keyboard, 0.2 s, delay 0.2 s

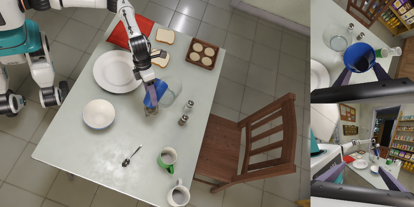R -564 696 496, 89 30 34, 33 8 -94, 128. L 138 930 487, 32 88 -34, 27 -43 -86, 68. Camera 1134, 15 89 44, 99 -16 0

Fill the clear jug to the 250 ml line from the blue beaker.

L> a21 f1 s13 e7 l5 x3
